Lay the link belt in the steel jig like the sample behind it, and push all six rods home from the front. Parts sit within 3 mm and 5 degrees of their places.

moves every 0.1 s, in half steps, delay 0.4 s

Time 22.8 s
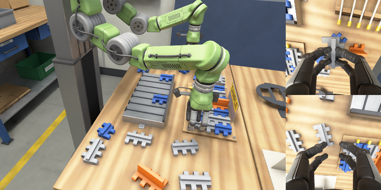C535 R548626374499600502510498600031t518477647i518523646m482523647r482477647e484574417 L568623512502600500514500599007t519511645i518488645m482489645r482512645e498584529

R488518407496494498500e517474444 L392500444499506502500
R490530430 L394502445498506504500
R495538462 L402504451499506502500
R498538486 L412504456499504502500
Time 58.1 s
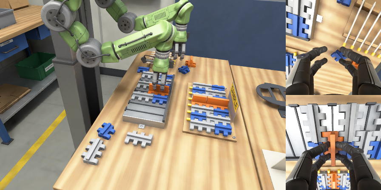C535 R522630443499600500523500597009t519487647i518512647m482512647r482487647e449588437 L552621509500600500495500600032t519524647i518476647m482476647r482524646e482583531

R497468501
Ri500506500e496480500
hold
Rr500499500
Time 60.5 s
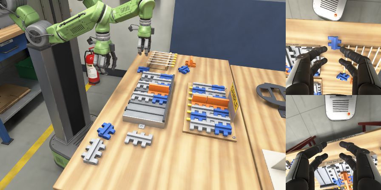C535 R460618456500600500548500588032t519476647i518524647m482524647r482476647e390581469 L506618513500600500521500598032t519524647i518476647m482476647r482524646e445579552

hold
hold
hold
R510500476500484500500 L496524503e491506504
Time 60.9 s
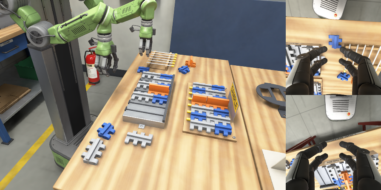C535 R461618455500600500548500588032t519476647i518524647m482524647r482476647e390581469 L507618512500600500521500598032t519524647i518476647m482476647r482524646e445579552

R520500452500466500500e522476496 L492548507e486516511
R528500431500452500500e536468491 L492556507
R533500416498442499500e547476483 L494556504
R535502408498438499500e553484475 L497550501
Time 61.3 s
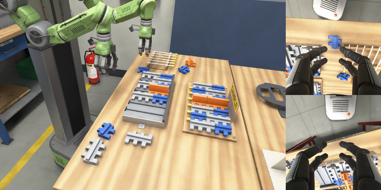C535 R461618456500600500548500588032t519476647i518524647m482524647r482476647e390581469 L507618512500600500521500598032t519524647i518476647m482476647r482524646e445579552

R533500407500436500500e554482469 L499538502
R527500406499436497500e548480466 L499520502
R519500404499436497500
R507500405498436499500
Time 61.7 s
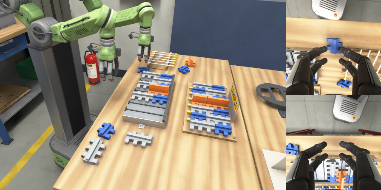C535 R467619441499600500515500599032t519476647i518524647m482524647r482476647e397576467 L505630513500600500521500598032t519524647i518476647m482476647r482524646e442584554

R498498405496436498500
R489500405496436498500 L497500501
R481504403498436499500
R478518411498440499500
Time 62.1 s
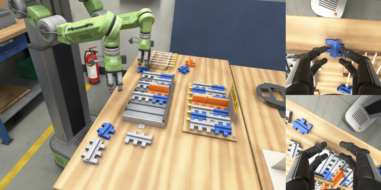C535 R473619421499600501467499594032t519476647i518524647m482524647r482476647e409571459 L506635513500600500521500598032t519524647i518476647m482476647r482524646e441586554

R479532422498448499500
R483544445498462499500
R490550466498478499500
R494550486498490499500
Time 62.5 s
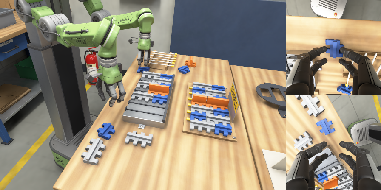C535 R472620400499600501427499568032t519476647i518524647m482524647r482476647e414567449 L505635513500600500521500598032t519524647i518476647m482476647r482524646e441586554

R497540496498496499500
R497522501
hold
hold
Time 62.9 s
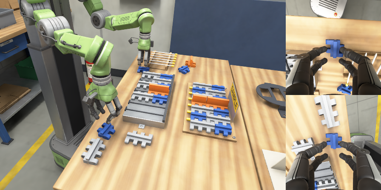C535 R468629386500600501410499544032t519476647i518524647m482524647r482476647e416569443 L505635513500600500521500598032t519524647i518476647m482476647r482524646e441586554

hold
hold
hold
R501498503
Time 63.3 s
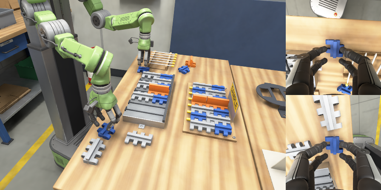C535 R468635386500600501409499542032t519476647i518524647m482524647r482476647e416571442 L505635513500600500521500598032t519524647i518476647m482476647r482524646e441586554

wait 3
R495516506t500506500i500495500m500494500r500506500e496518507 Le504512497
R492532512498500499500
R495536511t500506500i500495500m500494500 L499498502
R498530504t500506500i500495500m500494500r500506500
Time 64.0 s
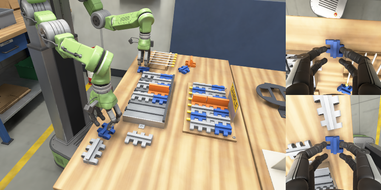C535 R468635386500600500409500542032t519476647i518524647m482524647r482476647e416571443 L505635513500600500521500598032t519524647i518476647m482476647r482524646e441586554

R496520503t500506500i500495500m500494500r500506500
Rt500506500i500495500m500494500r500506500
Rt500506500i500495500m500499500r500501500
Rt500501500i500495500r500501499
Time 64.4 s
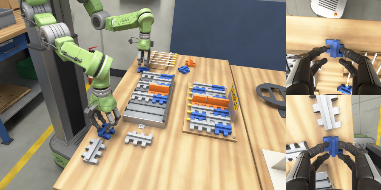C535 R467641387500600500409500542022t519482647i518519647m482519647r482482647e415575444 L505635513500600500521500598032t519524647i518476647m482476647r482524646e441588554

R499506502i500495500m500500499
Rt500505498i500496498m500494498r500505498
Rt500509496i500491496m500488496r500512496
Rt500514495i500485493m500483494r500517494
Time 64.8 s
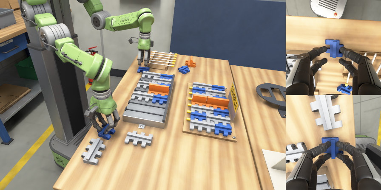C535 R467642387500600500409501542011t519487648i518514647m482516647r482486647e415576444 L505635513500600500521500598032t519524647i518476647m482476647r482524646e442588554

Rt500514494i500483492m500485493r500516493
Rm500485494r500515494
R496500503t500512495r500514494
R496480503
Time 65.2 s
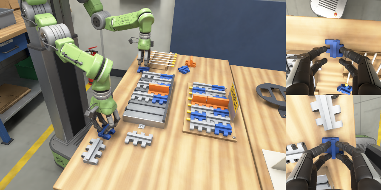C535 R468643387500600499409500542008t519489647i518513647m482513646r482488646e415576444 L505635513500600500521500598032t519524647i518476647m482476647r482524646e442588554

R496454503
R501432503500504500500
R508422506500508500500
R526420511500520500500
R545428518502536501500
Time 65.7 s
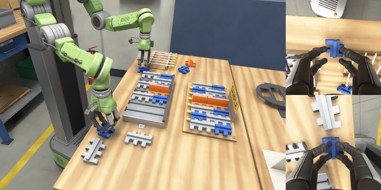C535 R467640387500600500409500542007t519490647i518512646m482512646r482489646e415575444 L506635513500600500521500598032t519524647i518476647m482476647r482524646e441588554

R563448522502550501500
R576468527500558500500
R579486530500560500500
R577494529500562500500
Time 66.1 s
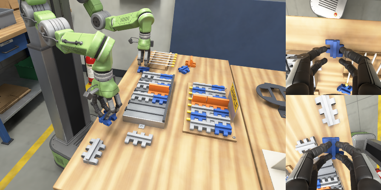C535 R471623389501600499415501553007t519490647i518512646m482512646r482489646e416570444 L505635513500600500521500598032t519524647i518476647m482476647r482524646e441588554

R577498529501562498500
R577498529501562498500
R577500529501564498500
R575504529499562497500
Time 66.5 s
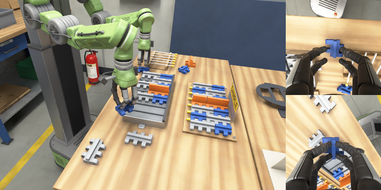C535 R488618394499600500446500584007t519490647i518512646m482512646r482489646e426567442 L506635513500600500521500598032t519524647i518476647m482476647r482524646e441588554

R572516527499558497500
R562528524501552498500
R539534515501534498500
R517534506499516497500
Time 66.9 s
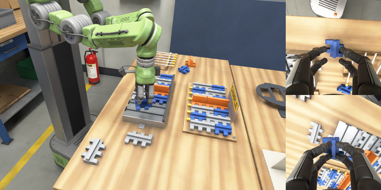C535 R506618401499600500491500600007t519490647i518512646m482512646r482489646e439566440 L505635513500600500521500598032t519524647i518476647m482476647r482524646e441588554

R503522504
hold
hold
hold
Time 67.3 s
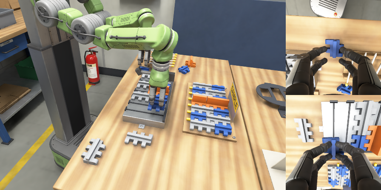C535 R517625405499600501523500597007t519490647i518512646m482512646r482489646e449565440 L506635513500600500521500598032t519524647i518476647m482476647r482524646e441588554

hold
hold
R497500501
R496500500
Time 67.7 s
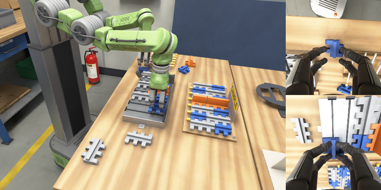C535 R518627405500600500524500597007t519490647i518512646m482512646r482489646e449566440 L505635513500600500521500598032t519524647i518476647m482476647r482524646e441588554

hold
hold
hold
R497506501499500502500
R496516500500498504500
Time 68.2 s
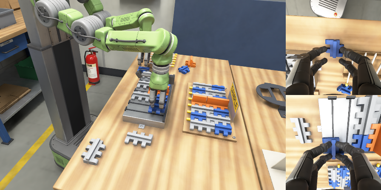C535 R517627405500600500523500597007t519490647i518512646m482512646r482489646e448566440 L506635513500600500521500598032t519524647i518476647m482476647r482524646e441588554

R497522501498498504500
R499522502
R496520503
R497516501
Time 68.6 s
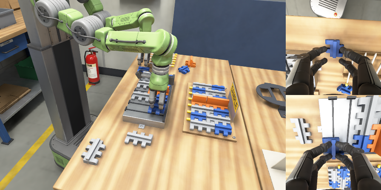C535 R517628405499600500523500597007t519490647i518512646m482512646r482489646e449566440 L505635513500600500521500598032t519524647i518476647m482476647r482524646e441588554

hold
hold
hold
Rt500509496i500487494m500488495r500511495 L498518504500502500500t500497500i500503500m500504500r500497500
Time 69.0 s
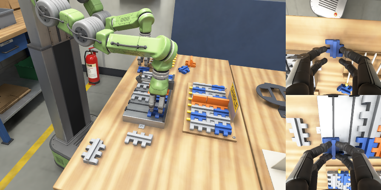C535 R517633405498600499523501597007t519490647i518512646m482512646r482489646e449567440 L506635513500600500521500598032t519524647i518476647m482476647r482524646e441588554

Rt500503499i500495499m500496499r500504499 L498534508t500495500i500505500m500506500r500495500
Rt500499500i500501500m500501500r500499500 L496538507t500495500
R497494501t500499500i500501500m500501500r500499500 L498532504500500500500t500495500i500505500m500506500r500495500
R497484501t500498500i500502500m500502500r500498500 L499518502t500495500i500505500m500506500r500495500
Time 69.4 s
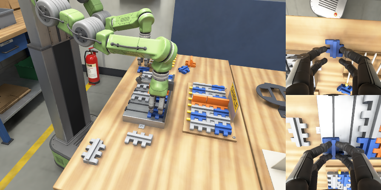C535 R517634405498600499523501597007t519490647i518512646m482512646r482489646e449568440 L506636513500600500521500598031t519524647i518476647m482476647r482524646e441588554

R497472501t500498500i500502500m500502500r500498500 L496508503t500495500i500505500m500505500r500496500
R499466502t500493500i500505500m500505500r500495500 Lt500495500m500501499r500499500
R499470502t500489499i500510499m500511500r500489500 Lt500495500i500499500m500501499r500501500
R500480500i500508499m500508500r500491500 Lt500498499i500503499m500505498r500497499
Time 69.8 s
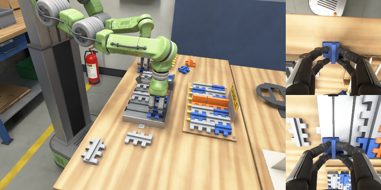C535 R517633405498600499523501597011t519488647i518514647m482514646r482487646e449568440 L506643514500600500522500598020t519517647i518482646m482483647r482518646e440590555

Ri500505500 Lt500494497i500509497m500512496r500491497
hold
hold
Li500505498m500512496r500494498
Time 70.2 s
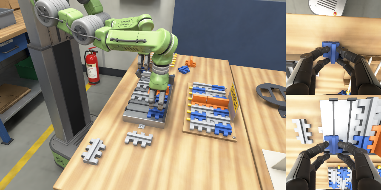C535 R517627405498600499523501597026t519479647i518521646m482521646r482480646e449566440 L506643514500600500522500598015t519514647i518483647m482483647r482517646e441590555

Lt500494498i500506497m500513495r500492497
R497496501 L496502503i500508497m500515495r500491497
R491478496500494500500 L496480503t500493498i500509497m500516494r500490496
R479462487500486500500 L497452501t500492497i500510496m500517493r500488495
R453466468502466501500e472488488 L497428496t500491496i500511495m500518492r500487495e506490496
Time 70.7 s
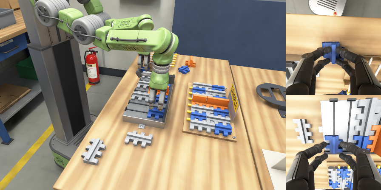C535 R517626405498600499523501597033t519476646i518524647m482524646r482476646e449565440 L506643514500600500522500598008t519512645i518488645m482484647r482513645e440590555

R428482448502446501500 L497420487i500512495m500519492
R417492438503438499500 L499420466
R415498437503436499500 L504428444
R419500437500434500500 L506450416
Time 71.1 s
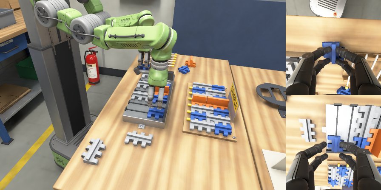C535 R514621402498600499514501599033t519476646i518524647m482524646r482476646e448565440 L506636514500600500522500598007t519512646i518488645m482484647r482513645e441589555

R419500437500434500500 L510472395500502500500
R419500439500436500500 L511490389
R419500439499436502500 L508502390
R419500439499434502500e466482479 L505516404
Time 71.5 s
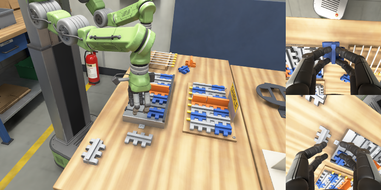C535 R496620389499600500468499595033t519476646i518524647m482524646r482476646e437565436 L506620505500600500522500598007t519512645i518488645m482484647r482513645e446583550

R418502441500436500500 L504528421498502499500
R424516446500440500500 L502536452
R434530454500448500500 L501536480
R453544468500462500500 L501524498
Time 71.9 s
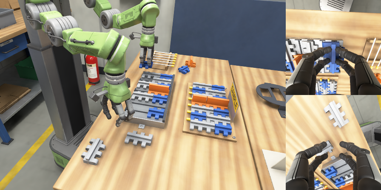C535 R479620375500600500426500568033t519476646i518524647m482524646r482476646e428565432 L508619481500600501523499597007t519512645i518488645m482484647r482513645e458580536

R471550481497476501500 L501508503m500520491
R486548493497488501500
R496540500 L500500504
R499522502
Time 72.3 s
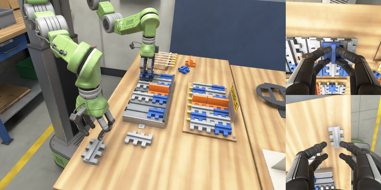C535 R463625363500600501405500532033t519476646i518524647m482524646r482476646e421563427 L509626471500600501524499597007t519512645i518488645m482484647r482513645e462584528

hold
R500498504
hold
hold
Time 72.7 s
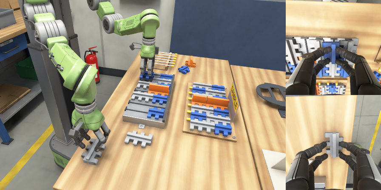C535 R460636361499600501403499524033t519476646i518524647m482524646r482476646e419567426 L509627471500600500524500597007t519512645i518488645m482484647r482513645e461584529

hold
R500496504
hold
hold
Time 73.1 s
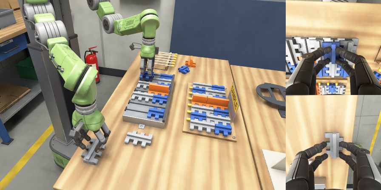C535 R461636361500600500403500524033t519476646i518524647m482524646r482476646e419567426 L509627471500600500524500597007t519512645i518488645m482484647r482513645e461585529

hold
L498506504497504501500
L498516504495506502500
L501522503
L501524503
L499520502
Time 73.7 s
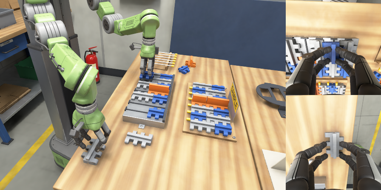C535 R461636361500600500403500524033t519476646i518524647m482524646r482476646e419567426 L509627471500600500524500597007t519512645i518488645m482484647r482513645e461585529

L499516502
hold
L498500504
hold
